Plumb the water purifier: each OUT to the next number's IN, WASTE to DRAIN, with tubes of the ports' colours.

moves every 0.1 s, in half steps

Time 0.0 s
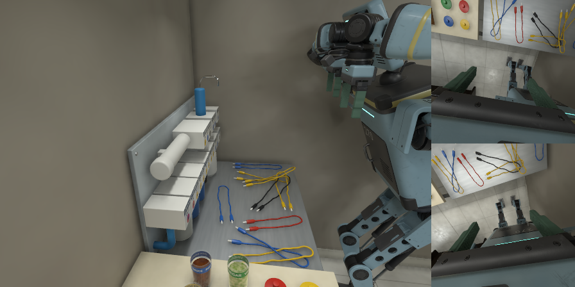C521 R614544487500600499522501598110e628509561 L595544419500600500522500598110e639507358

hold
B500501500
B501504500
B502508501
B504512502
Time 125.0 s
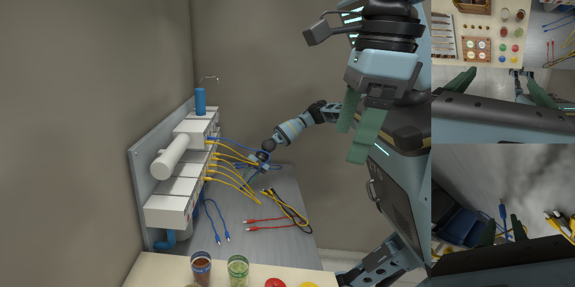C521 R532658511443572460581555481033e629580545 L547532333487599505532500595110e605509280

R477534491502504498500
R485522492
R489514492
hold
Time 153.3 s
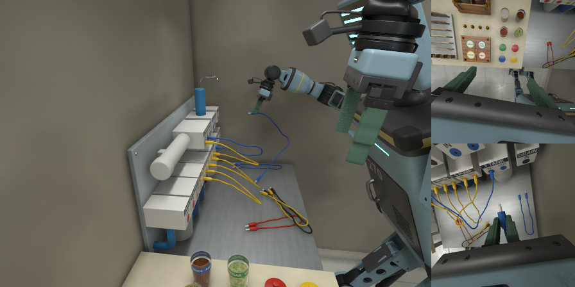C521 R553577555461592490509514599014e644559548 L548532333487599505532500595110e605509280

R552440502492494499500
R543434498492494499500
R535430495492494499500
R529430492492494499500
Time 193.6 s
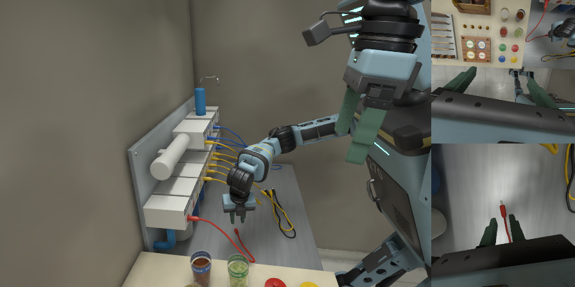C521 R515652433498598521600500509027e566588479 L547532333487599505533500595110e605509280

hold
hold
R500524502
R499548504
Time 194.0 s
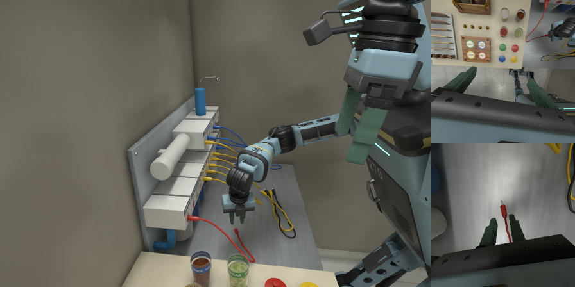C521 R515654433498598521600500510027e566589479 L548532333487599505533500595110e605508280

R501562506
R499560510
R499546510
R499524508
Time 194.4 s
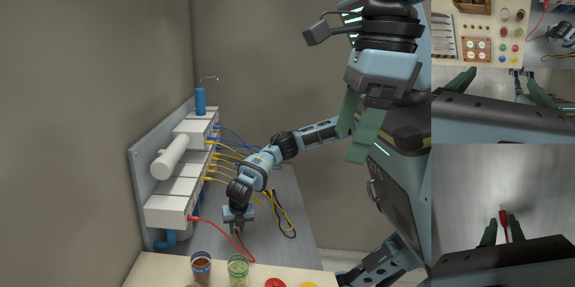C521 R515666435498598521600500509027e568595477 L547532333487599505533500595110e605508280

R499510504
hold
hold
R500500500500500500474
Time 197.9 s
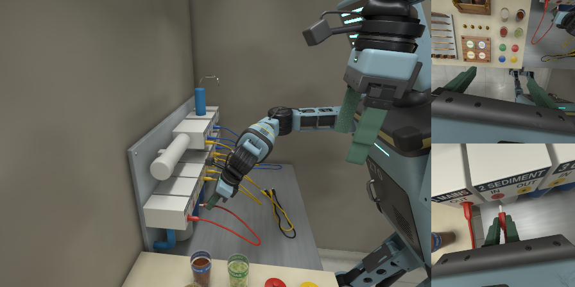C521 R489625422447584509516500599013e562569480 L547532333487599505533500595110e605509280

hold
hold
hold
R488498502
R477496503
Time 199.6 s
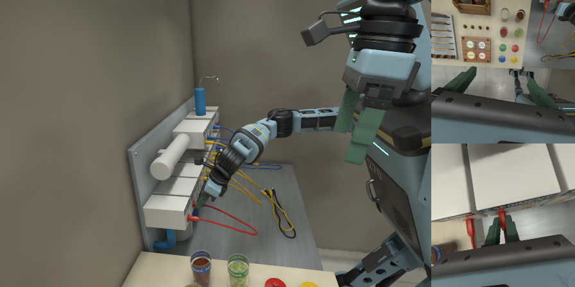C521 R480625423447584508516500599013e562569475 L547532333487599505533500595110e605508280

hold
hold
hold
hold
L502500502504496501500
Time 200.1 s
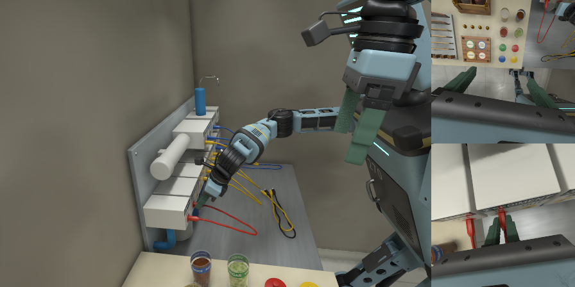C521 R480625423446584508516500599013e562569475 L547532333487599505532499595110e605508280

L501500506508492501500
L503502508514490500500
L503502510518486501500e512508490
L500502512522482501500e516508490
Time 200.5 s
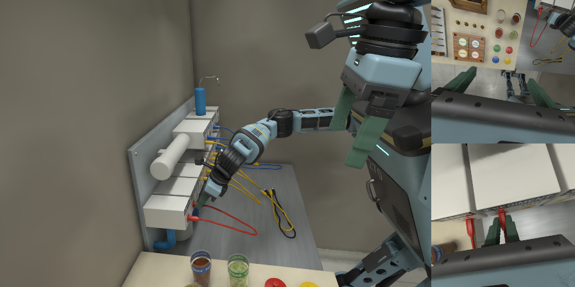C521 R480625423446584508516500599013e562569475 L547533335486598515523489597110e606510278

L500502516526480500500e514512486
L499500520531476496500e512516484
L499498522535472495500e515518482
L499494524541468494500e517524478
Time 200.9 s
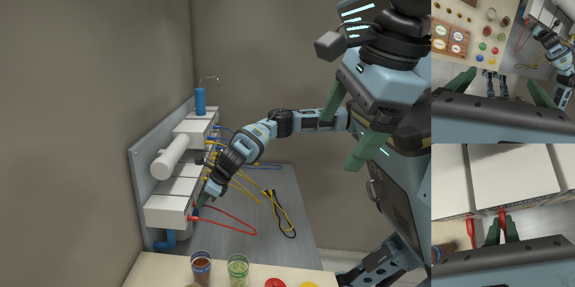C521 R480625423446584508516500599013e562569475 L546533339484592535504465593110e609513275

L496488526546466491500e518528476
L494484527550464487500e516528476
L494480529555462482500e518532474
L492472529560460478500e516536474
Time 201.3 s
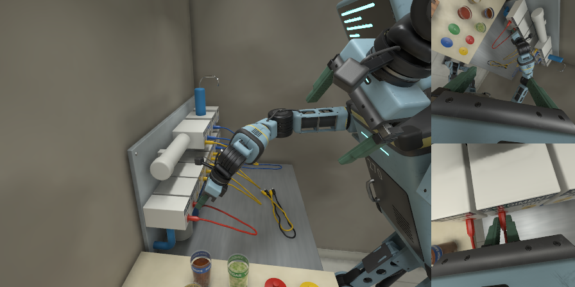C521 R480625423446584508516500599014e562569475 L544529345479574564474433569110e613519270

L488466525565458473500e514540476
L487458520567460467500e514544476
L484452516573462460500e510546475
L478446509575464454500e505548477
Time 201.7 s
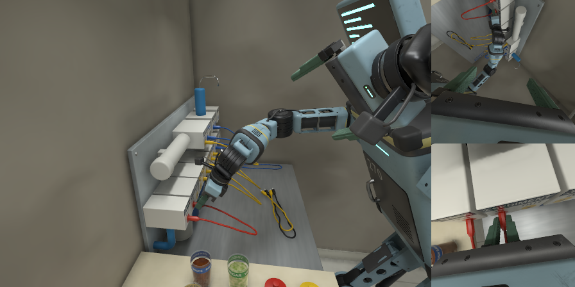C521 R480625423446584508516500599014e562569475 L540519349472540587439422516110e616528265

L474444500578466449500e503550478
L471446492583470441500e499554480
L466446485586474438500
L459452476586478434500
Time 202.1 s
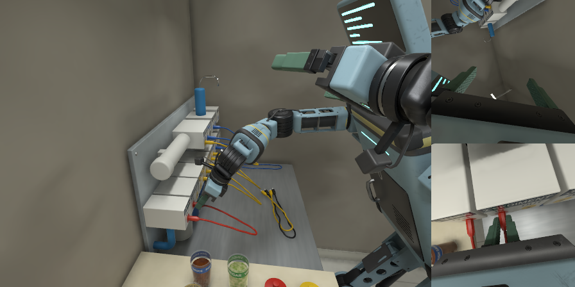C521 R480625423446584508516500599014e562569475 L533508346460497592415465462110e616539260

L452462469587484428500
L448474466590490424500
L444488466590494422500e477556493
L440504467588498420500e470556496
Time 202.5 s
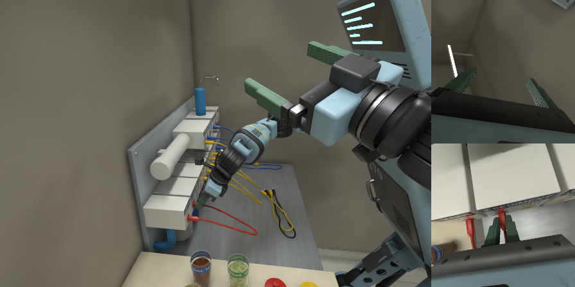C521 R480625423446584508516500599014e562569475 L521503338443468576421546460110e612550258

L438520471588502420500
L438536481587504418500
L440554493585506417500
L443570504581506417500
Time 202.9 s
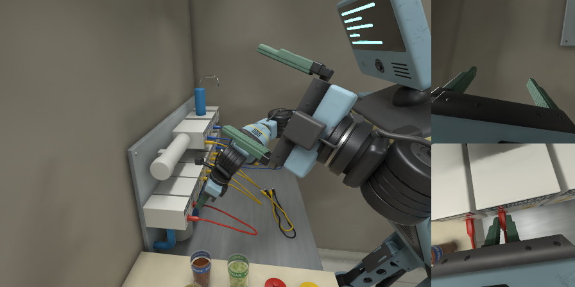C521 R480625423446584508516500599014e562569475 L507513335424466555467594511110e605560259

L451582517577506416500e454534511
L461592531571504415500e456524514
L474598541562502418500e458518514
L485606550556500419500e455514518
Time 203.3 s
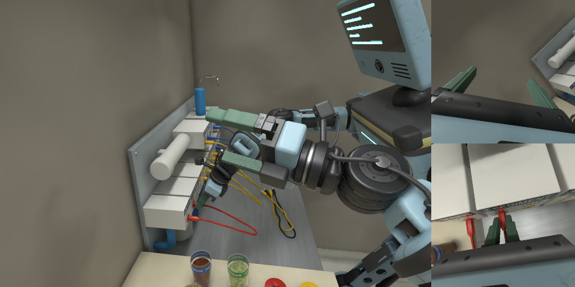C521 R480625423446584508516500599014e562569475 L498534342412493547525577559110e595566262

L498610556550496420500e455512518
L512608556544492423500e454506522
L524606556535490426500e454504524
L537600552528488429500e458500522
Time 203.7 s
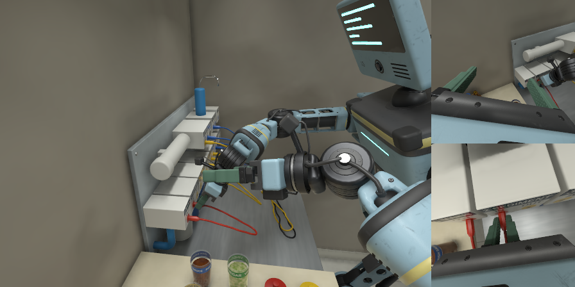C521 R480625423446584508516500599014e562569475 L501558355415529545552531579110e585568267

L544596545520486434500e460494524
L551590538513484437500e462492525
L556580530508480443500e462490525
L557574523501480450500e466486523
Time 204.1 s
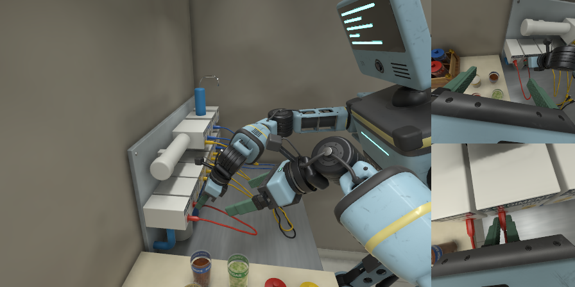C521 R480625423446584508516500599014e562569475 L514579363432564537546498589110e575566273

L559566515496480455500e469486522
L556554504494480461500e472486522
L555548500491480466500e475486521
R508500499500500498500 L549538495490480472500e479482517
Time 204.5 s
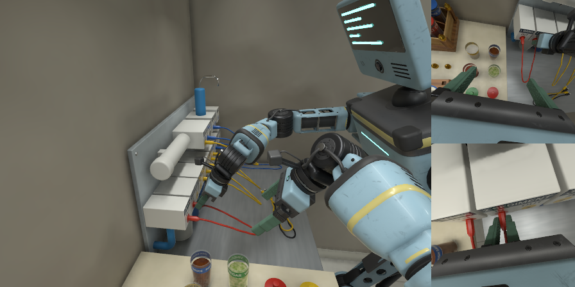C521 R480625423446584508516500599014e562569475 L524589364445580525533493594110e570564276

L544534490489482476500e481488519
L538526489489484480500e484488514
L532520489488486484500e486486512
L528514490490488486500
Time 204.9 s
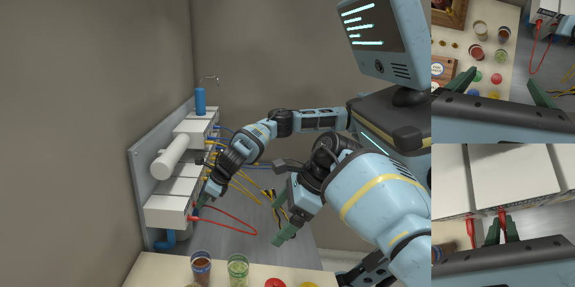C521 R480625423446584508516500599014e562569475 L532595361455588512520497598110e567561279

L524512491491492491500
L515508492493494493500
L511504496
hold
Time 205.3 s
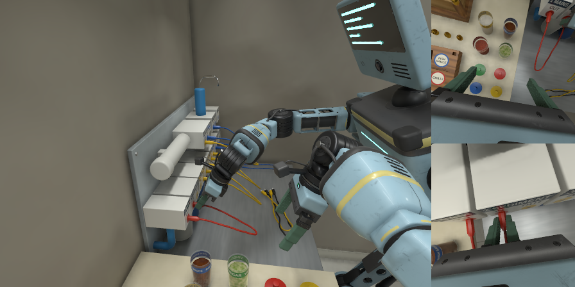C521 R480625423446584508516500599014e562569475 L534596360458591507516500599110e565560281

L502500498500498500500
hold
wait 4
L504498501
hold
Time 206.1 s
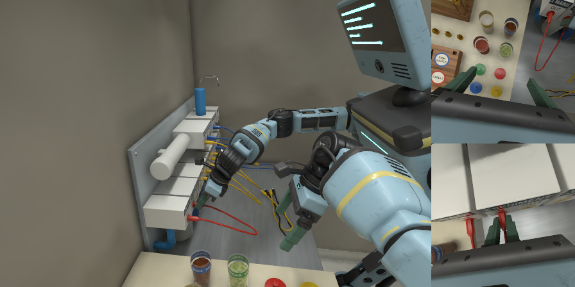C521 R480625423446584508516500599014e562569475 L535596360458591507516500599110e565560281

hold
R502498500500500500500
hold
hold
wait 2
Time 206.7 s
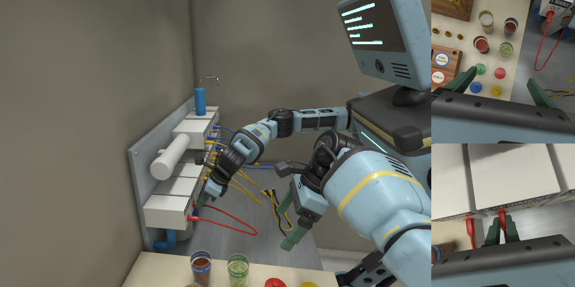C521 R480625424446584508516500599014e562569475 L535596360458591507516500599110e565560281

R500500500
hold
hold
hold
R500500500500500500512 L500500500500500500460
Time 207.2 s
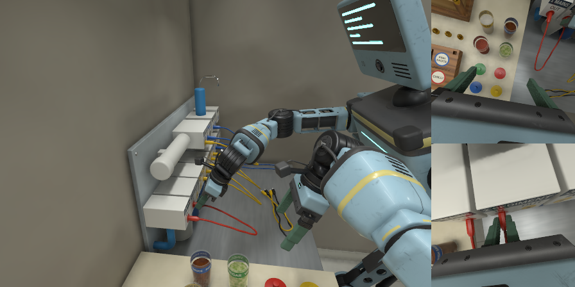C521 R480625423446584508516500599014e562569475 L535596360458591507516500599110e565560281

L500500500500500500460
L500500500500500500460
L500500500500500500460
L500500500500500500460
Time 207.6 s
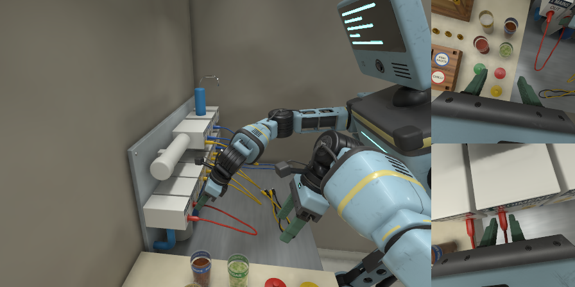C521 R480625424446584508516500599026e562569475 L535596360458591507516500599059e565560281

L500500500500500500466
hold
hold
R506494499
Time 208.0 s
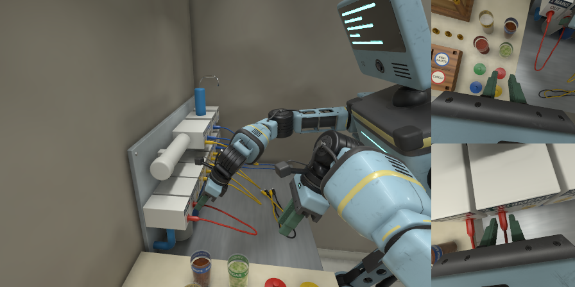C521 R480625424446584508516500599026e562569475 L535596360458591507516500599025e565560281

R519478497500500498500
R537462495
R564458491
R589466487e508472542
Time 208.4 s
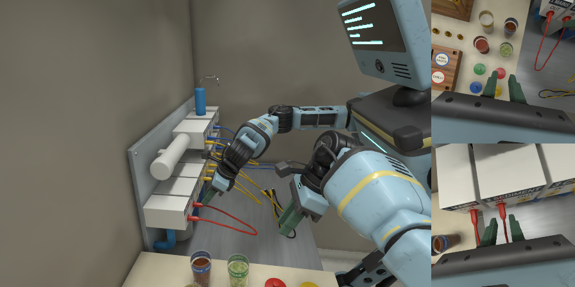C521 R489618422447584508516500599026e562566480 L535596360458591507516500599025e565560281

R608478483e509476538
R620490481e508486531
R626496480e506494525
R626498482e504496515
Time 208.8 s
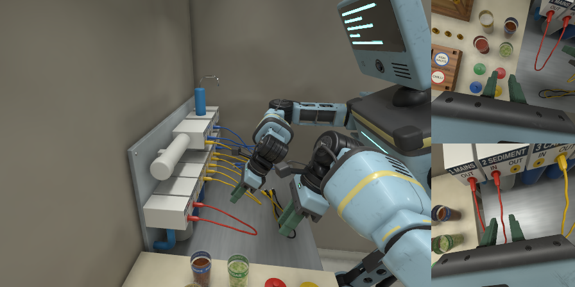C521 R514615418446584508515500599026e564562487 L535596360458591507516500599025e565560281

R621498485500502498500e501496504
R616502495500504498500
R601504515500510498500
R583510540499516496500e507506521 L503504507
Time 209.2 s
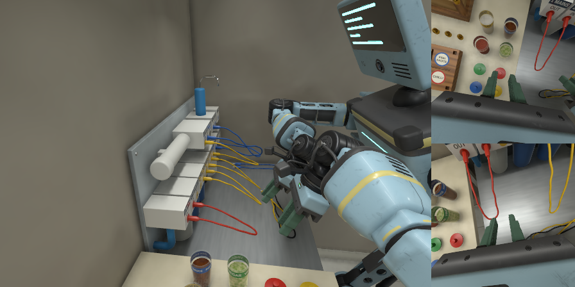C521 R538615418447584510519500598026e565562489 L535596360458591507516500599025e565560281

R563516570499522494500e516508545 L512516526498502498500
R547522594499528492500e526514569 L525532548499504494500
R534526614497532492500e542516587 L538550574497506490500
R526528623497534492500e555516597 L547564592498508488500
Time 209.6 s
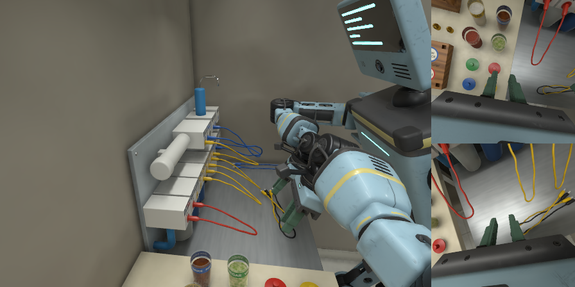C521 R549619436453587518538501593026e571565503 L540603370463592507518500598025e558563290

R524528627497536492500e565512596 L552568599498508488500
R524528625497536492500 L553566597498508488500
R525526623497536493500 L551566594498510488500
R525526623497536493500 L551568594498508488500
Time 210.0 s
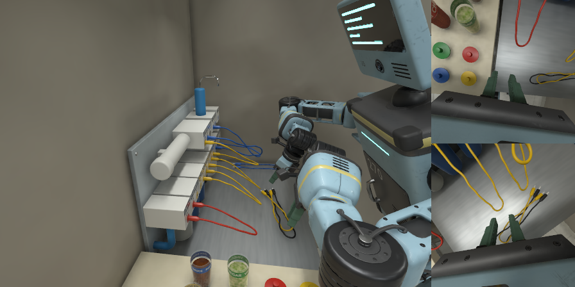C521 R554625464465590527561500579026e587568525 L551618391472596507525500597025e546571313

R525526623495534493500e600502577 L551570594497508490500e480544610
R523530619495534495500e599500567 L550572590497506492500e491544606
R517540604495536495500e584506547 L546578584499504494500e500552597
R508558582495536495500 L543586579501504494500e510558586
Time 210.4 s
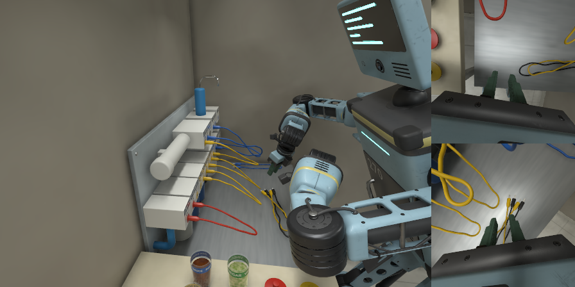C521 R559632489476592531580500560026e608569539 L562634411479598505529501596025e543582337

R492582551494534497500 L538592572e519560578
R486594524494532497500 L533588563e522554568
R485580508496524497500 L526568546
R490552503498514500500 L516542529
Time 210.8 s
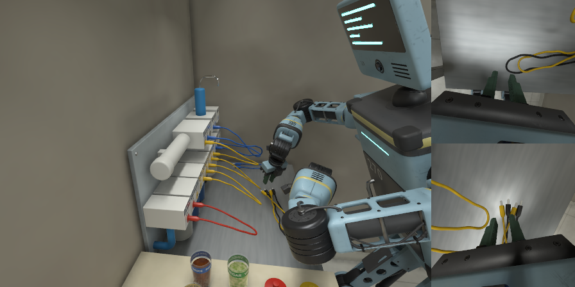C521 R557650497486594532592500540026e608576539 L569652424480598506530501595025e547593352

R494522499500506500500 L508520513
R500506500500502500500
hold
R500500500
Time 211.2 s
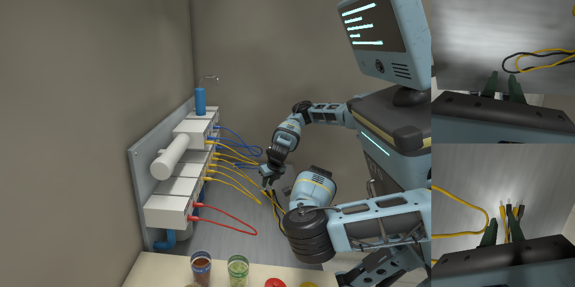C521 R556653497487594532593500538026e607577538 L570655426480598506530500595025e548595354

hold
hold
R498498500 L498500500
hold
L498500500
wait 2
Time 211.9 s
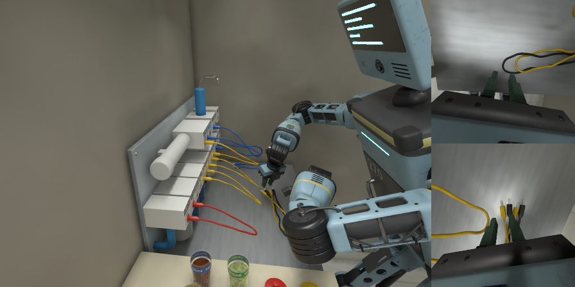C521 R556653497487594532593500538026e607577538 L569655426480598506530500595025e548595353

L498508500500498500500
L496520501500494500500
L493532503500490500500
L492540503500488500500
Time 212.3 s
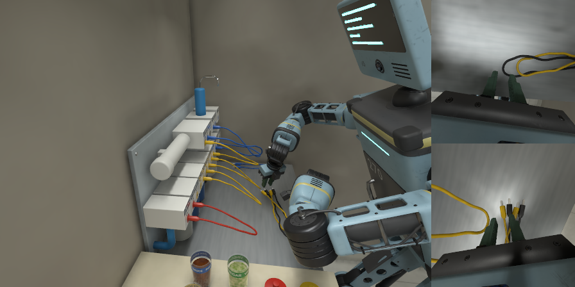C521 R556653497487594532593500538026e607577538 L568660426480598505525500597025e549597354

L490542503500488500500
L492542503500488500500
L493532503500490500500
L496520501e503504505
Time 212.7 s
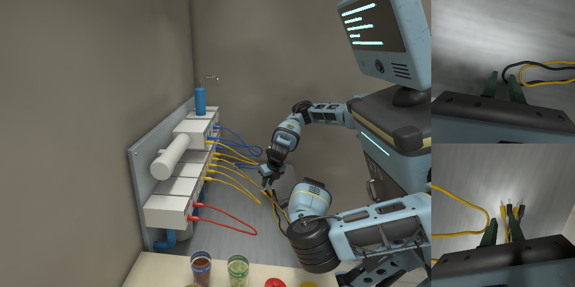C521 R556653497487594532593500538026e607577538 L566668427480598503517500599025e552602354

L498510502500498500500
hold
L500500500
L498498500500500500482
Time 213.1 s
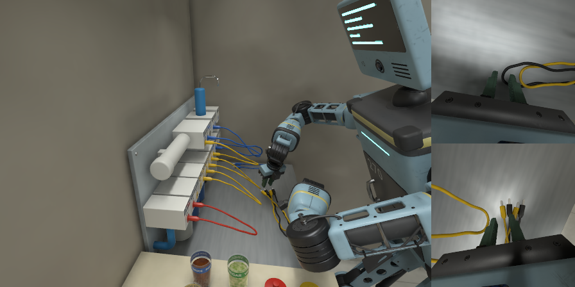C521 R556653497487594532593500538026e607577538 L566669427480598503516500599024e552602354

hold
L500500500
hold
hold
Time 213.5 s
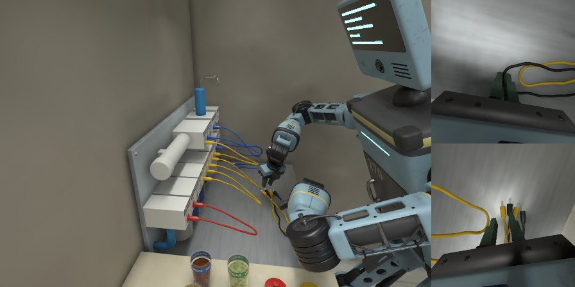C521 R556653497487594532593500538026e607577538 L566669427480598503516500599006e552602354

hold
R504508484496502499495
R511518469494504497500
R517530450490508497500
